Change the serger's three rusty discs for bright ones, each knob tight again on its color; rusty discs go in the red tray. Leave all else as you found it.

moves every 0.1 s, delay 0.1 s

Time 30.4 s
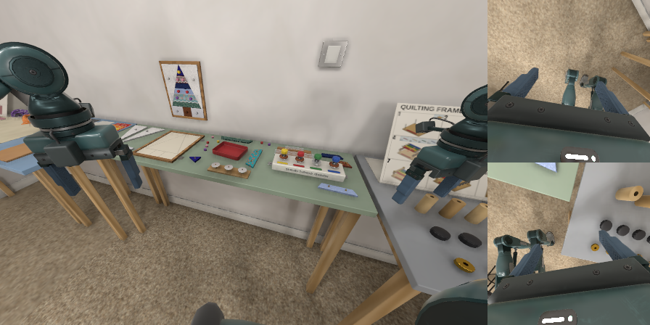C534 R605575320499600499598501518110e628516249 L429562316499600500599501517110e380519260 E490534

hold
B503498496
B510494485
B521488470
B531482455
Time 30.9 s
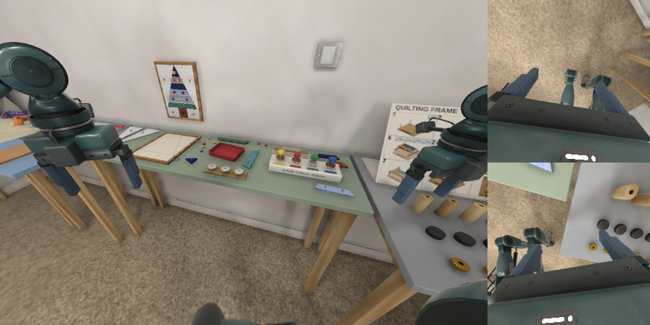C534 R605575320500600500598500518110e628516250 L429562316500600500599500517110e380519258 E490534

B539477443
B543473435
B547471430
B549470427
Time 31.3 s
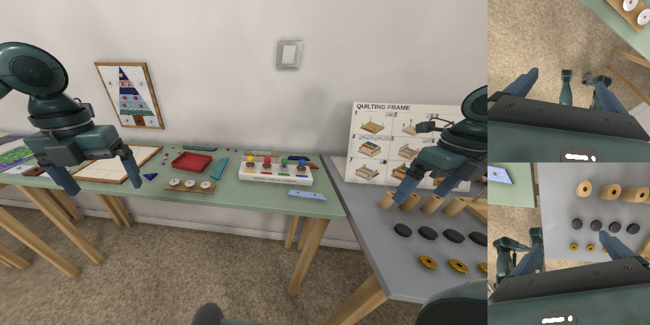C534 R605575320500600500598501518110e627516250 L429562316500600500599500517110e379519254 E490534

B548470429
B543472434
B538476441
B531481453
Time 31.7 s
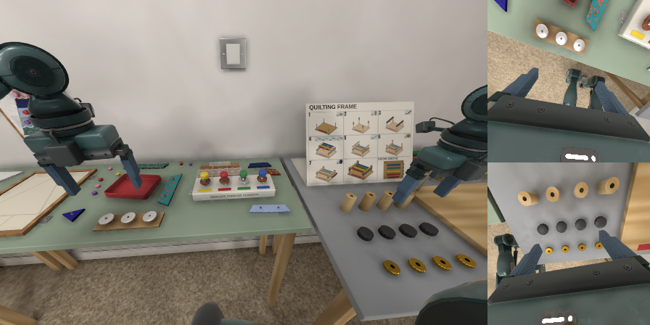C534 R605575320499600499598501518110e626516249 L429562316499600500599501517110e379518255 E490534

B523487466
B513493481
hold
hold
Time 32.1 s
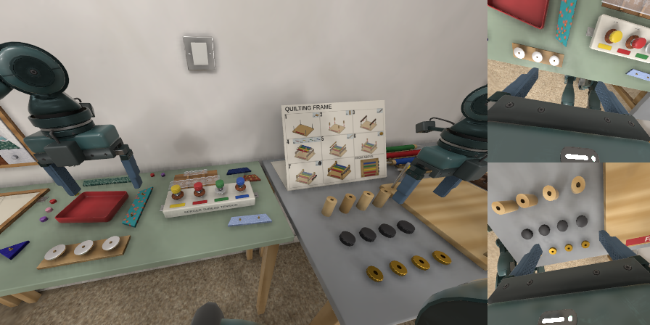C534 R605575320499600499598501518110e628516249 L429562316499600500599501517110e380518259 E490534

hold
hold
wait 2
E501500
E517503
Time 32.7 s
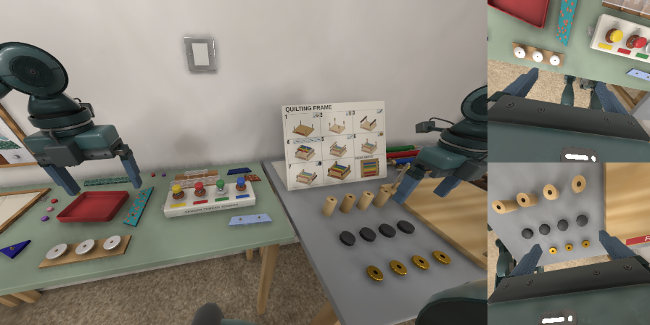C534 R605575320499600499598501518110e628516249 L429562316499600500599501517110e380519260 E490534

E545508
E577515
E598519
E600519
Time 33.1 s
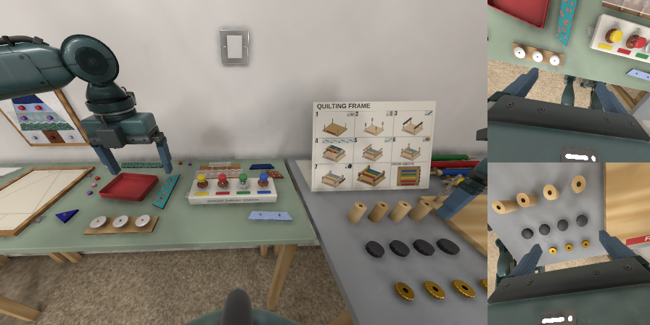C536 R621575298499600500600501498110e629515223 L448561329499600500600501497110e389518284 E501536

E580515
hold
hold
hold
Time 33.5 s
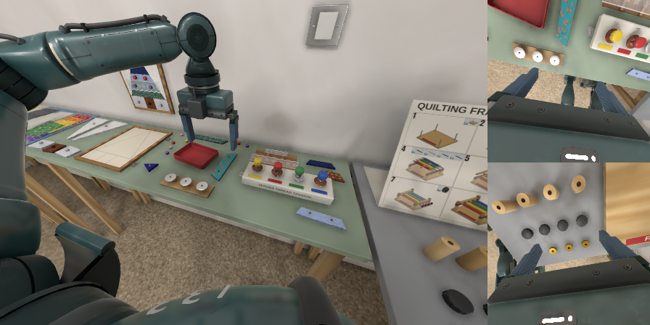C540 R636573257499600500594501466110e621514183 L482560341500600500594501465110e412517317 E520539

hold
hold
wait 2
L508501503500508500460
L518501507500516500460
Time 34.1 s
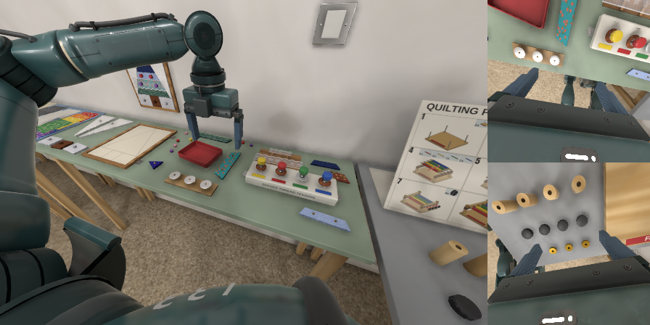C540 R636573255499600500594501465110e620514182 L483560341500600500593501464110e413516318 E521540

L529504511500520500460
L536507514500520500460
L541512516500520500460
L543516517500520500467
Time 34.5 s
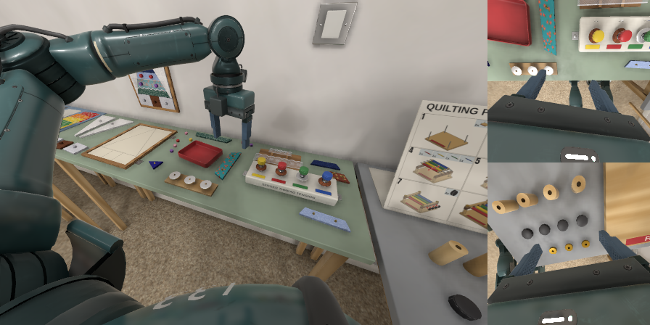C540 R636573255499600500594501465110e620514182 L495562346499600500581501441079e424516323 E521540

L541524516500520500500e540508512
L536531514500519499500e535511510
L526537511501519499500
L515539507501520499500
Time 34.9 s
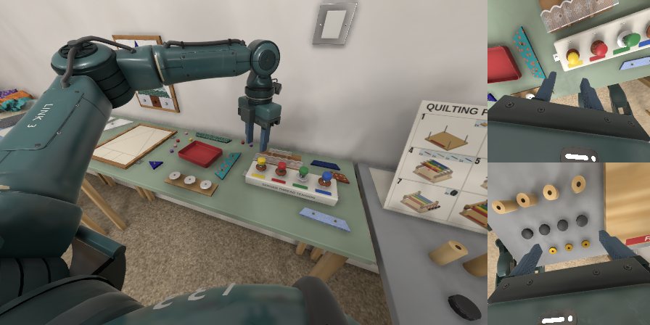C540 R636573255499600500594501465110e620514182 L512571352499600500560500420046e441520329 E521540

L506534503501520499500
L501525500500518500500
L500514500500511500500
L500507500
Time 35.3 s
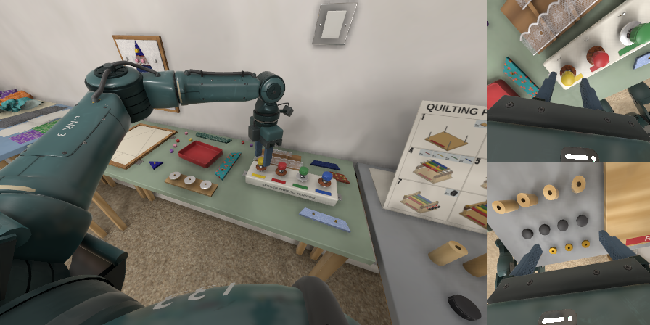C540 R636574255499600500594501465110e620514182 L516586354499600500534500406046e444528331 E521540

hold
L499501500500500500500
hold
L500500500
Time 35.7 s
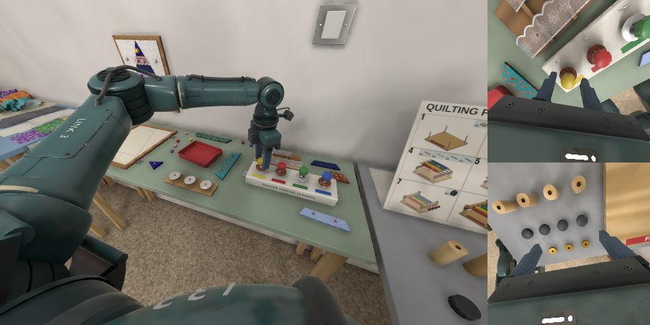C540 R636574255499600500594501465110e620514182 L516588354500600500531500405046e444529331 E521540

L500499500500503500488
L500499500500521500500
L500500500500539500500e500501500
L499500501500549500500
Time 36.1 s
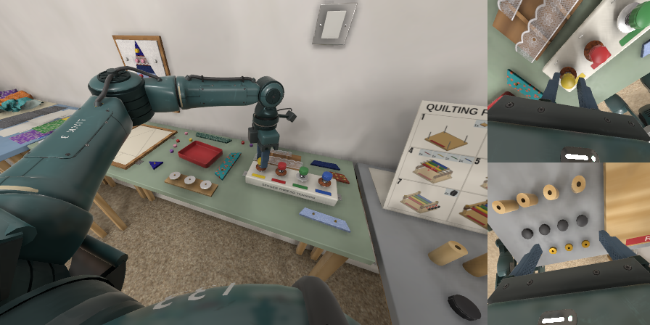C540 R636574255499600500594501465110e620514182 L516587354500600500511500401034e444529331 E521540

L499499501500550500500
L499500500500550500500e498502500
L500500500500550500500
L500499500500551500500
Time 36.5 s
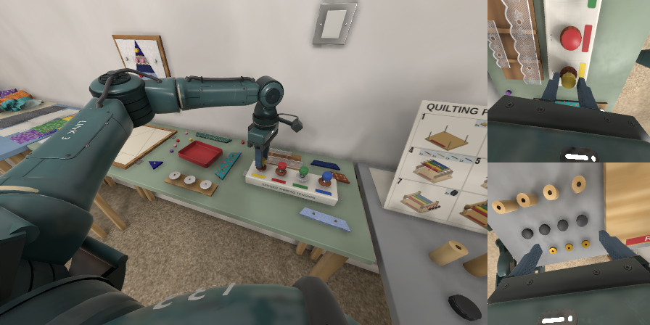C540 R636573255499600500594501465110e620514182 L515587354499600500441500419034e444530331 E521540

L500500500500550500500
L500500500500550499500e498502500
L500500500500551500500
L500499500501551500500
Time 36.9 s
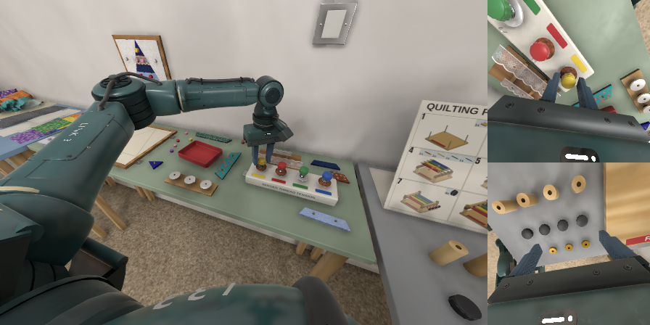C540 R636573255499600500594501465110e620514182 L515587354500600500402500481034e444532332 E521540

L500500500500550500500e499502500
L499500500500550500500
L500499500500551500500
L500500500500550500500e499501500
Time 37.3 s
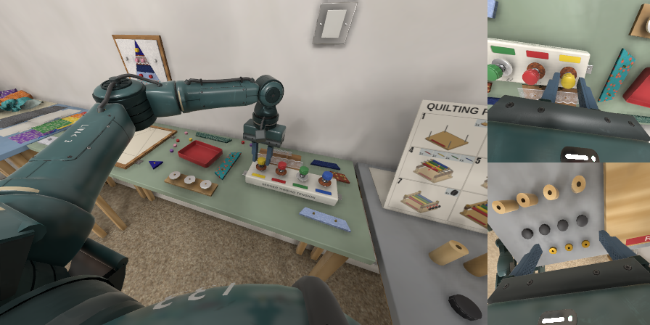C540 R636573255499600500594501465110e620514182 L515587354499600501415499553034e444533332 E521540

L500500500500546500500
L500499500500530500500
L500500500500511500500
hold
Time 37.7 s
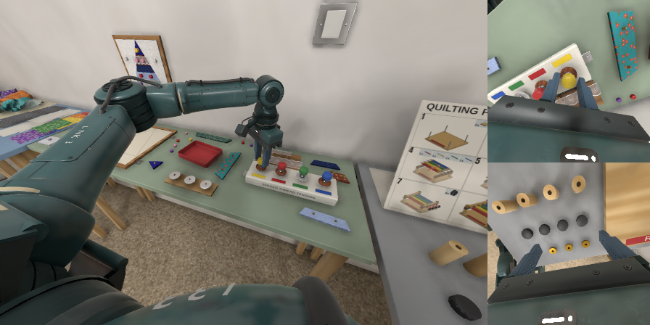C540 R636573255499600500594501465110e620514182 L515587354499600501455499589034e444534332 E521540

L500500500500500500482
hold
hold
hold
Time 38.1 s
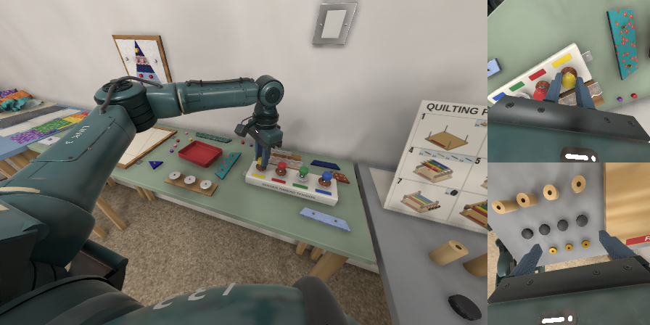C540 R636573255499600500594501465110e620514182 L515587354499600501455499589026e444534332 E521540

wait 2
L500500500500477500500
L501500500500454500500e499497499
L501500500500444500500
L501500500500444500500
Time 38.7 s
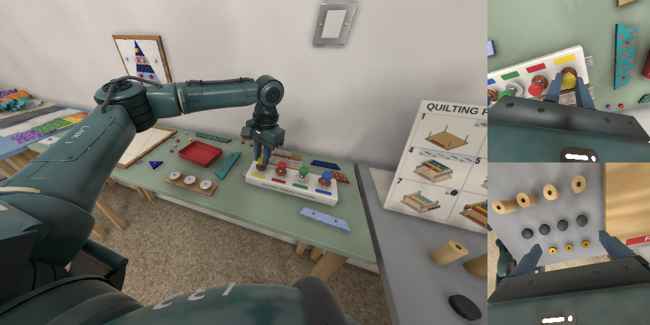C540 R636573255499600500594501465110e620514182 L515586354499600500429499570026e444533332 E521540

L501500500500443500500e499495499
L500500501500444500500
L500500501500443500500
L500500501500443500500e499496499
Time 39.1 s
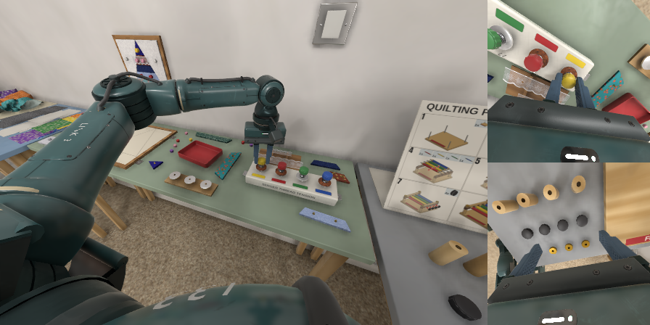C540 R637573255499600500594501465110e620514182 L516587354499600500400499495026e444532332 E521540

L500500500500443500500
L500500500500443500500
L500500500500444500500e500494499
L500500500500444500500
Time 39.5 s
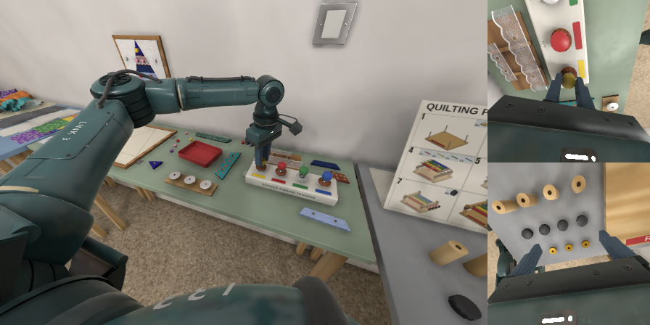C540 R636573255499600500594501465110e620514182 L516587354499600500438500422026e444531332 E521540

L499500500500443500500
L499500500500443500500e500495499
L499500500500443500500
L499500499500444500500
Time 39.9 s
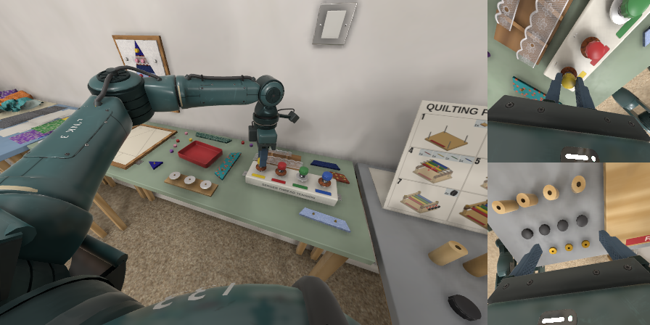C540 R636574255499600500594501465110e620514182 L516587354500600500515500401026e444529331 E521540

L499500499500444500500e501494499
L500500499500444500500
L500500499500444500500e501492498
L500500499500444500500
